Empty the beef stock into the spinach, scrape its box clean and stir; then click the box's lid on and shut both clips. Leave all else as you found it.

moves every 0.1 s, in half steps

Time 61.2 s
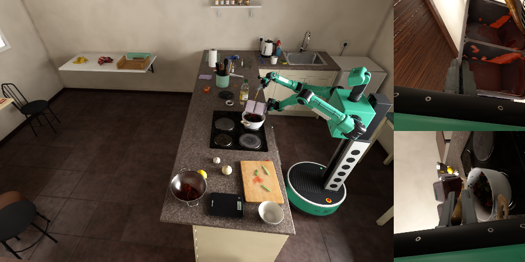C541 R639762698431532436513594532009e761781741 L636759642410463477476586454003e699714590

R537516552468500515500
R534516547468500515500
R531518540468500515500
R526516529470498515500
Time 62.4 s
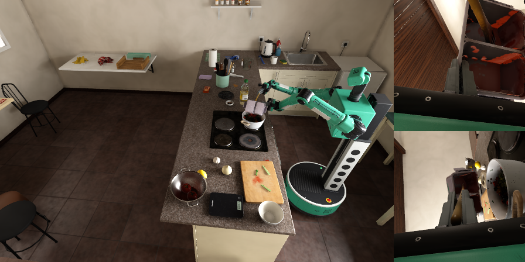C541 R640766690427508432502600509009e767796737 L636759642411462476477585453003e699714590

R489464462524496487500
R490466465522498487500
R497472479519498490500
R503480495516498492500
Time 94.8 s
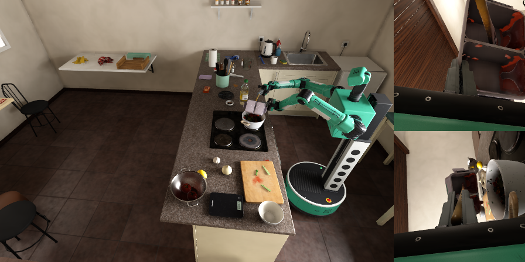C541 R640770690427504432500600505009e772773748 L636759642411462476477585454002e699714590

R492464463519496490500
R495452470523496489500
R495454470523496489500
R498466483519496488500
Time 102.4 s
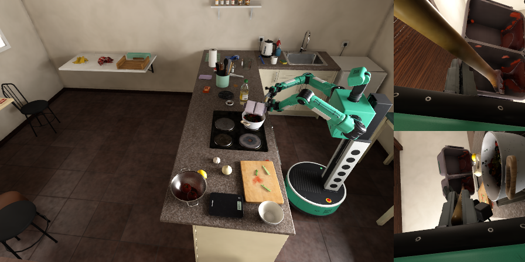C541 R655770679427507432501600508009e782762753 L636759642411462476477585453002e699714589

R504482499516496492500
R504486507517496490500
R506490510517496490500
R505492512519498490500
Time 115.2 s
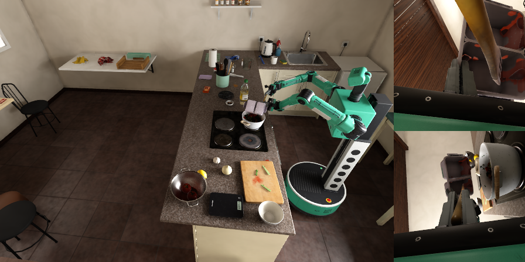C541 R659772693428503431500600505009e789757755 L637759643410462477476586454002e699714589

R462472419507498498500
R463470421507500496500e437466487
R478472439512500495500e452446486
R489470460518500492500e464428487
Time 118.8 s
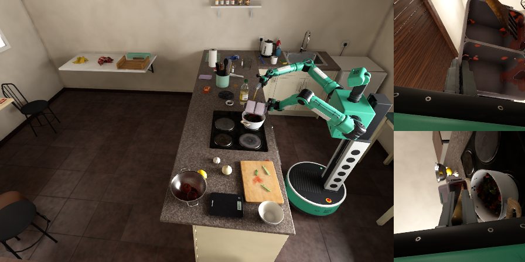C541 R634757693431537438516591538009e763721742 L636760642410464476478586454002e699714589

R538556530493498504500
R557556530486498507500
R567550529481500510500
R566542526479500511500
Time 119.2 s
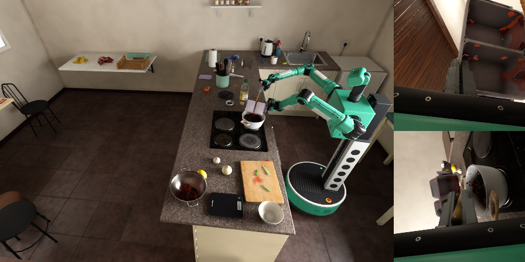C541 R645769700430526434511596527009e773735750 L636759643410462477476586454002e699714589

R542526514486500507500
R516510504
R501498494
hold
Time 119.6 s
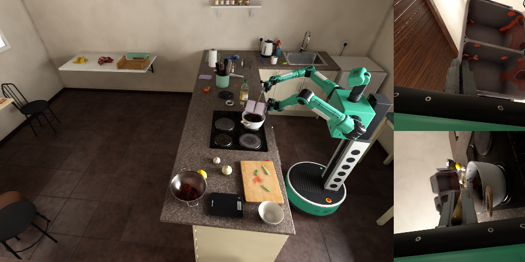C541 R648771701429522433509597523009e779742752 L636759642410463477476586454002e699714589

hold
hold
R504496499
hold
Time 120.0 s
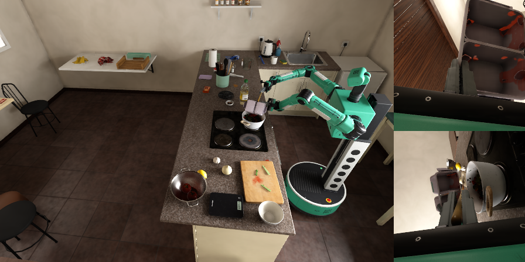C541 R649771702429522433509597523009e779742752 L636759643410463477476586454002e699714589

hold
hold
R500498508498496500500 L496494485514500495500
R498496518498492500500 L490492473526500488500
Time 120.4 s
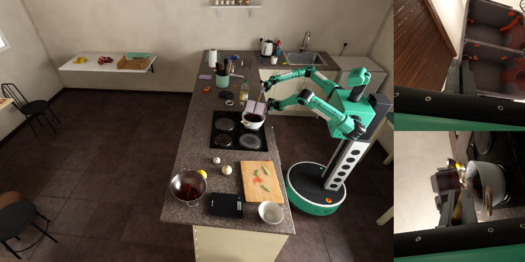C541 R648771702430522432509597523009e779742752 L636759642410465476477587457002e698714588

R495496521500492502500 L486490466533500483500
R493496519500492502500 L487492468533500483500
R495498521500492500500 L487492468534500486500
R494496523498492500500 L487492468534500486500
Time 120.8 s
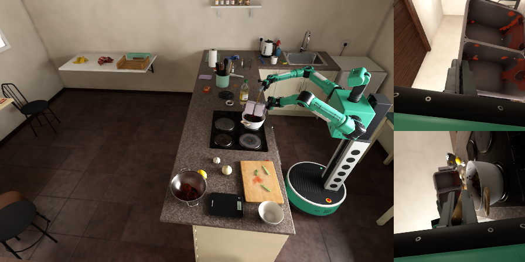C541 R647771708435522427507597523009e776743752 L633758635406485469490598482002e694711578

R493496521498494500500 L487494468532500485500
R491496519500494502500 L487496468532500485500
R493496521500492502500 L487498468533500483500
R493496521500492500500 L487500468533500483500
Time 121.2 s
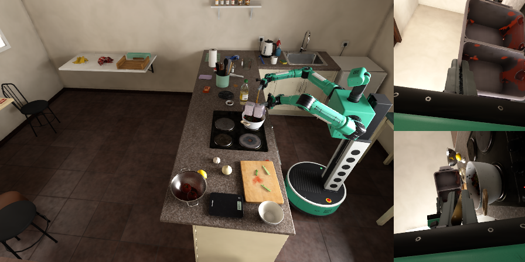C541 R645771713439521424505597522009e772744750 L630757629406505468503600506002e689710566

R493496521500492500500 L489500471532500485500
R493496521500492500500 L489500469534500486500
R493498521498492500500 L489502471532500485500
R494496517498492500500 L489502471530500485500
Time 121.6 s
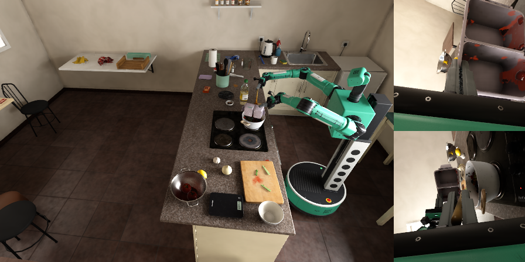C541 R643771718444520420504598522009e767745749 L627758624407523471514595529002e686710554

R498496510 L494502482521500491500
R500496502 L500498492
hold
hold
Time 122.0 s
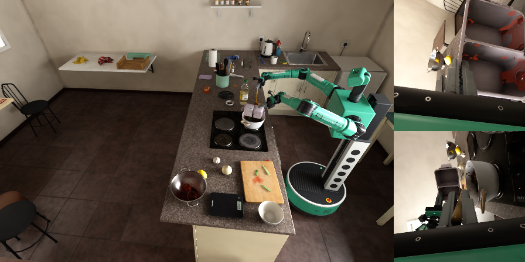C541 R642770719445520419504598521009e765745748 L626758622408527473517592535002e684711549

L501498496
hold
hold
hold
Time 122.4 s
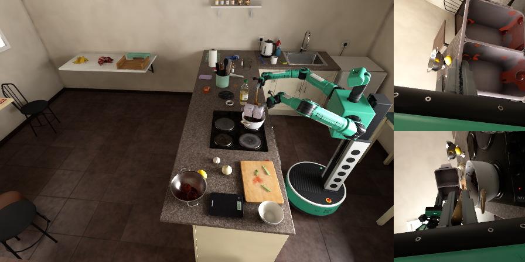C541 R642771719445520419504598522009e765745748 L626758622408527472517592535002e684711549

hold
hold
hold
hold
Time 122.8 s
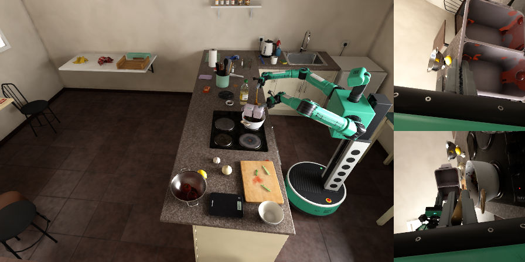C541 R642771719445520419504598522009e765745748 L626758622408527472517592535002e684711549

hold
hold
hold
hold
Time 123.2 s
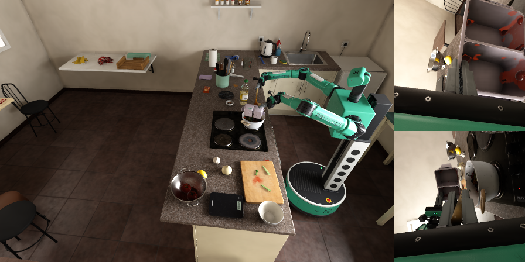C541 R642771719445520419504598522009e765745748 L626758622408527472517592535002e684711549

hold
hold
hold
hold
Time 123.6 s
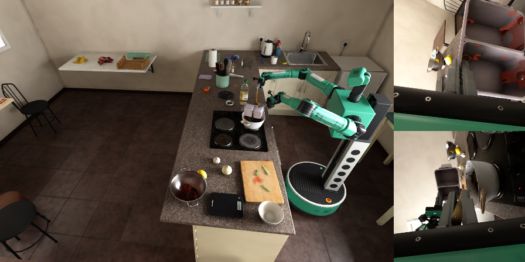C541 R642771719445520419504598522009e765745748 L626758622408527472517592535002e684711549

hold
hold
hold
hold
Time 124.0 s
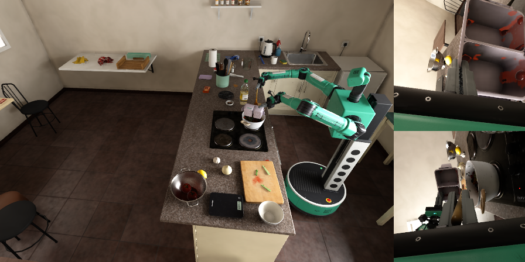C541 R642771719445520419504598522009e765745748 L626758622408527472517592535002e684711549

hold
hold
hold
hold
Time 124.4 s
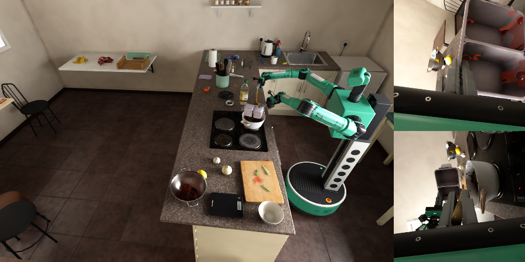C541 R642771719445520419504598522009e765745748 L626758622408527472517592535002e684711549

hold
hold
hold
hold
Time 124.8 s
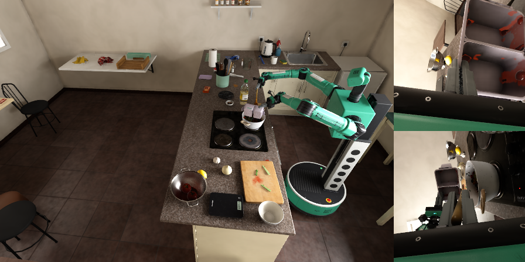C541 R642771719445520419504598522009e765745748 L626758622408527472517592535002e684711549

hold
hold
hold
hold
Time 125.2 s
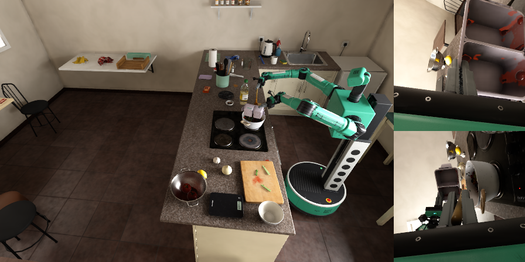C541 R642771719445520419504598522009e765745748 L626758622408527472517592535002e684711549

hold
hold
hold
hold
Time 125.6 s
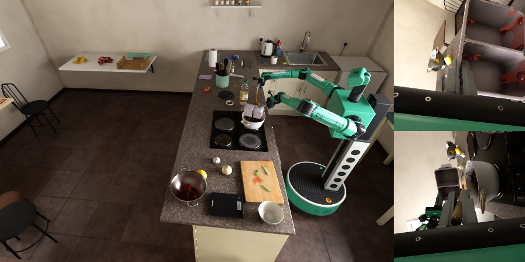C541 R642771719445520419504598522009e765745748 L626758622408527472517592535002e684711549

hold
hold
hold
hold
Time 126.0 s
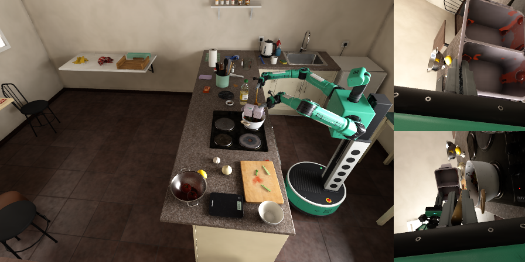C541 R642771719445520419504598522009e765745748 L626758622408527472517592535002e684711549

hold
hold
hold
hold
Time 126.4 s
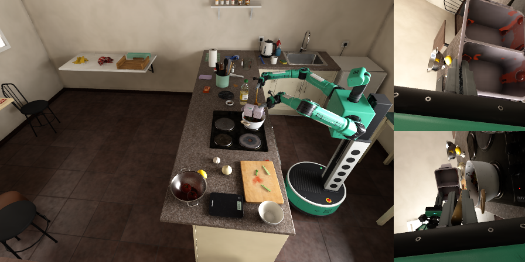C541 R642771719445520419504598522009e765745748 L626758622408527472517592535002e684711549

hold
hold
hold
R500482490509500498500 L494498482514502493500
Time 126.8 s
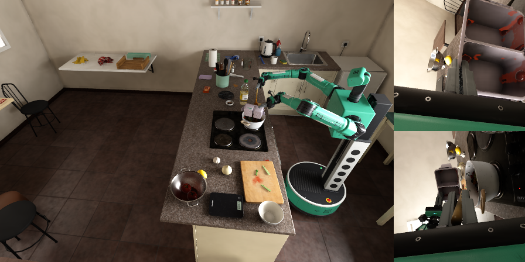C541 R642771719445521419504597522009e765745748 L626758622408528473517592535002e684711549

R500468482519500496500 L485500470528502486500
R498460473524500495500 L481500458535502482500
R497462470524500493500 L483500461535504484500
R496464472524500493500e485448484 L483500467533504483500
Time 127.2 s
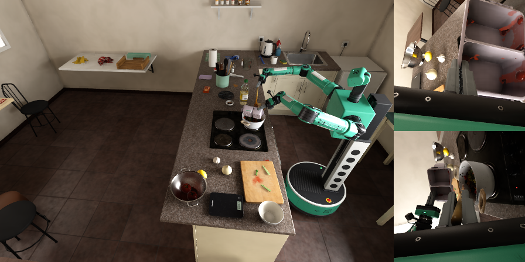C541 R642764715446534423507593536009e765737747 L622759616412543482528580553002e682713535

R494464472524500495500e486444480 L482504471533502483500
R495466468524500495500e484448480 L484506472535502482500
R496468466524500493500 L487508470535502484500
R495468462524500493500 L490508473535502484500
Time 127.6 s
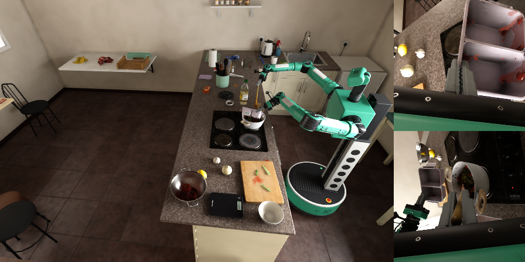C541 R640757709448551432511584553009e763725743 L618760610419558498539558572002e682718521

R493472461524500493500 L491512477533500483500
R493476461524500495500 L492512482533500481500
R493478459524500495500 L492510482533500481500e503530453
R494480457524500493500 L496508485535500482500e504528456
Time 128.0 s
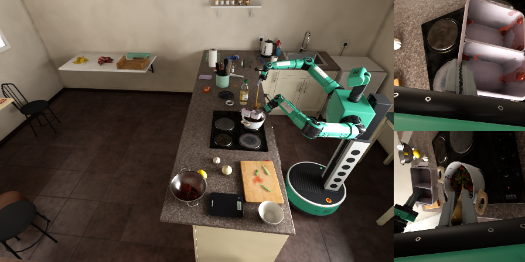C541 R638752701450564442515573567009e760715738 L616763606428568513546533583002e682724510

R493482453524500493500 L499502487535500484500
R491484453524502493500e470470464 L500496492535500484500
R491486453524502495500 L503488497535498482500
R491490453524500495500 L506480501533498481500
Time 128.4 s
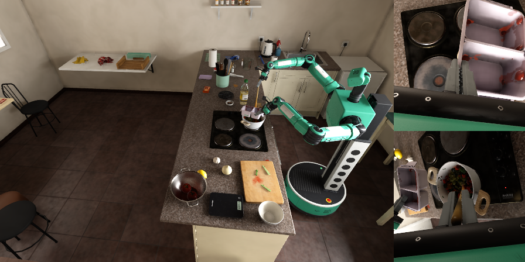C541 R636750692453574453518561577009e756707730 L616762605436571528548509588002e683729502

R491496451524500495500e465478459 L512474503531498483500
R491524451522500493500 L525480492521502491500
R486550455520500494500e457506467 L538492480509506498500
R466550469513504497500e447524471 L545500474502508500500
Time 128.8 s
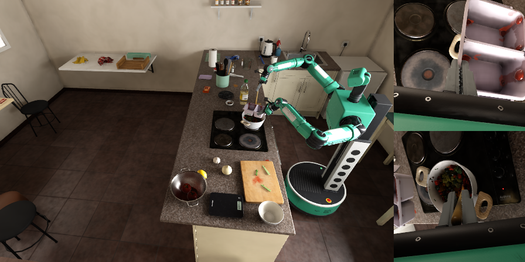C541 R633754682456582465520547586009e749703723 L621759603442571539549492587002e686732495

R447538481502508499500 L545500474500506500500
R443528482493510502500 L545500474500506500500
R454526470487508509500 L543500473500508500500
R482522455481504512500 L544500471500508498500
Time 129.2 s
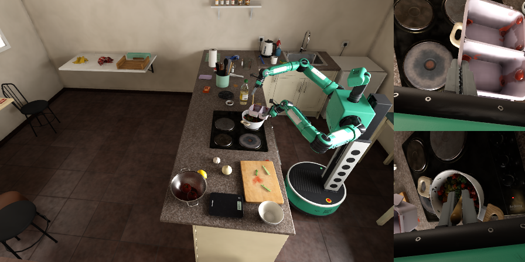C541 R622762677455581464524550583009e740710718 L630760597444571543554492584002e690733487

R512520443477498511500 L546498472500508498500
R540516446480494507500 L546498472500506500500e522498468
R561506453484490506500 L546498472500506500500
R574496473492486500500 L546498472500508500500
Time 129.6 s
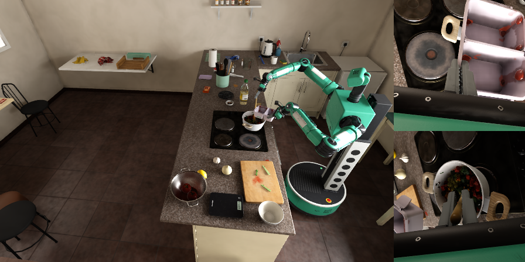C541 R630765668451575455518559579009e744711723 L639760591447571545558492581002e695734479

R577486498503486495500 L547500474500508500500
R563478521511486490500 L545500474500506500500
R542476539519490490500e521472499 L545500474500506500500
R508478551523498491500e500470482 L545500474500508500500
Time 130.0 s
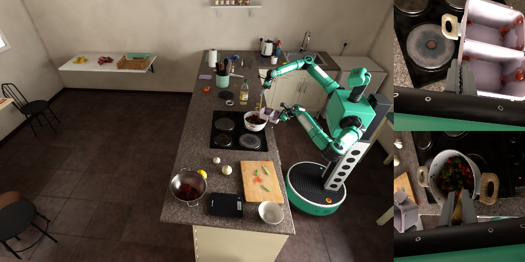C541 R641760672456579457514553583009e752708728 L649760586449571548562492578002e700735471

R485480552525504492500 L543500475500508500500
R483490535 L526498486
R491498519 L509498496
hold
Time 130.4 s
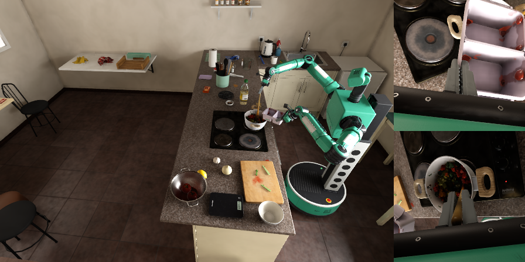C541 R638759677459583462517548586009e751706726 L653761583450572549564492577002e704736467

hold
hold
R469500511510506500500
R437500516508512500500
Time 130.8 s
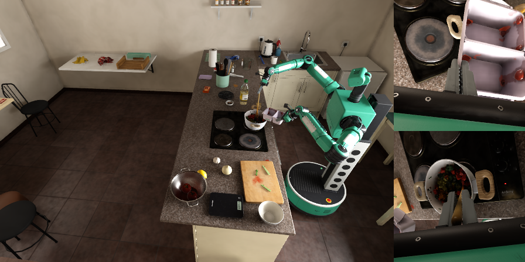C541 R634758678459584463519547586009e749706725 L653760583450571549564492577002e704736467

R427510505501514502500
R439518489494514507500
R470524470485508511500
R502522459479502511500 L506496501500500500500
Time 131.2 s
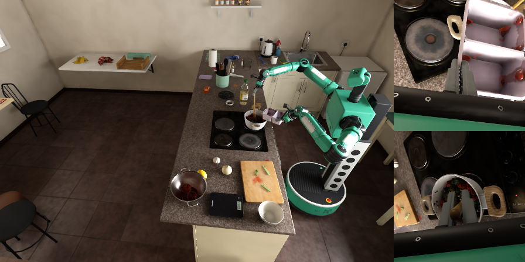C541 R624763675455580461523553582009e740710719 L653761583450572549564492577002e704736467

R536516461481494510500
R559508469485488504500
R563490486496486499500
R554476505510486494500
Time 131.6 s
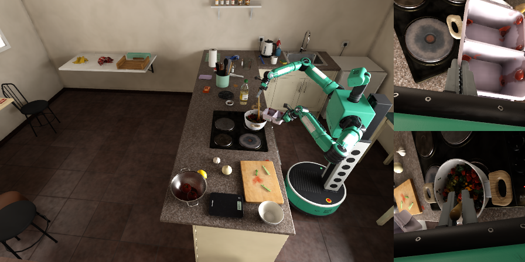C541 R634763671454577455515556581009e747712727 L653761583450572549564492577002e704736467

R522468520520494493500e507464481
R490472526525502490500
R460484521516510492500
R447504516502516499500
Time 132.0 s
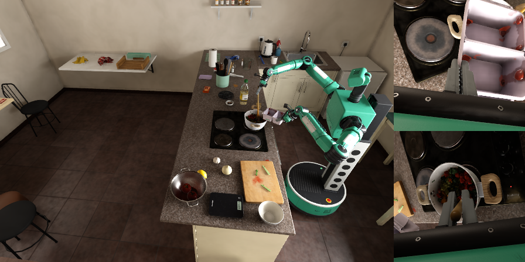C541 R631759675458583465521547586009e745706721 L653761583450572549564492577002e704736467

R465524502486512505500
R495530486475502508500
R530520478480492507500
R552504480491486504500
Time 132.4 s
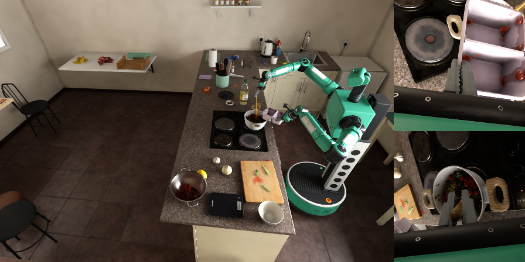C541 R631765673454578456519556581009e744712724 L653761583450572549564492577002e704736467

R554480490506486499500
R539468507518490494500
R505470524522500493500
R474478533520508493500
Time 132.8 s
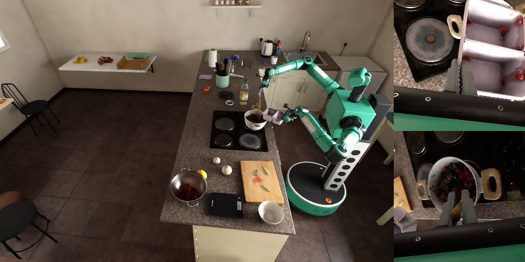C541 R635759675458583463517548586009e748707725 L653761583450572549564492577002e704736467

R448494529509514496500
R436508518500514502500
R450520494488510505500
R474524473481506510500
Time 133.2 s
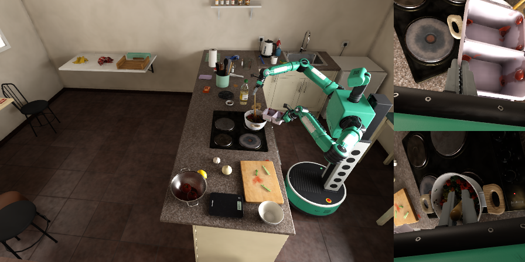C541 R624762676456581462524551582009e740710719 L653761583450572549564492577002e704736467

R508522459483500510500e506522518
R537516456486494509500e522512528
R561504461490488506500e533502533
R573496479496486499500
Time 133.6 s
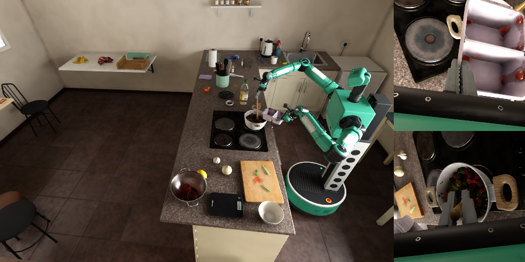C541 R632765669453576455517557580009e744711724 L653761583450572549564492577002e704736467

R571484503505488495500
R556478524512490493500
R531476542519494490500
R502478552523500491500
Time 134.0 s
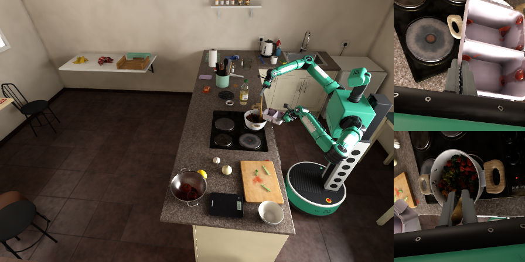C541 R640760673457580458515552584009e752708728 L653761583450572549564492577002e704736467

R469484552520506493500
R444492544518508494500
R427502528511510497500
R426508507503512503500
